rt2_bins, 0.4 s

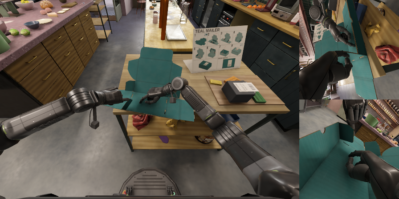R 508 -6 845, -2 22 -98, 23 95 21, 0, tips 33 78 94, 29 110 121, 5 40 64, -10 37 58, -22 37 54. L 475 185 926, 60 22 -77, -31 95 3, 0, tips 32 -78 95, 28 -112 120, 6 -40 64, -9 -38 59, -22 -38 55. Base. Head 0 49. Camera 81 0 1399, 64 0 -77, 0 -100 0

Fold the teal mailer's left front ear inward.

0 128 128 128 128 128 128 255 128 128 128 128 128 128 128 128 128 128 128 128 128 128 128 123 148 128 108 159 153 255 128 128 128 128 129 128 128 128 128 128 128 128 128 128 128 128 128 128 128 128
